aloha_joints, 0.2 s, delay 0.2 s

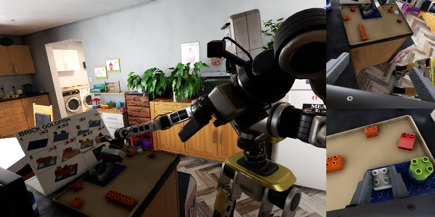R joints 42 54 -37 80 -97 48 -27, 608 -325 950, 66 41 -63, 53 -85 0, 30. L joints 102 48 -60 79 -51 96 -38, 457 171 1283, 1 -74 -68, -100 -5 3, 110. Torso joints 436. Base. Camera 703 417 1413, -49 -84 -25, -85 52 -7
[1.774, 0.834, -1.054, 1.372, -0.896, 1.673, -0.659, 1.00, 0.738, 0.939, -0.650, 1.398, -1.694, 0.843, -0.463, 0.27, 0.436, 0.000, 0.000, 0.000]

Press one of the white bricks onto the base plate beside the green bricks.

[1.774, 0.833, -1.054, 1.371, -0.896, 1.673, -0.659, 1.00, 0.727, 0.933, -0.652, 1.391, -1.697, 0.827, -0.471, 0.00, 0.436, 0.000, 0.000, 0.000]
